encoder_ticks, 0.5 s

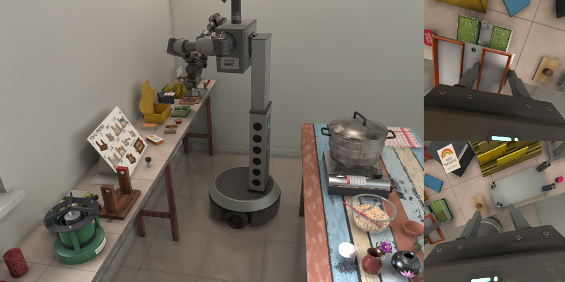R joints 96 46 -123 131 -62 -34 -11, 447 -300 1003, 34 0 -94, 0 -100 0, 60. L joints 85 -16 -121 88 -68 -11 23, 429 -39 917, 16 10 -98, 14 -99 -8, 64. Torso joints 876. Base. Camera -538 2156 1794, 30 -83 -46, -95 -32 -4
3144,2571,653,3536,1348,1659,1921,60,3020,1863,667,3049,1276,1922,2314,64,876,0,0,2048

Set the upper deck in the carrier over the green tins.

3143,2569,653,3535,1348,1659,1922,60,2968,1866,672,3005,1266,1887,2272,54,876,0,0,2048
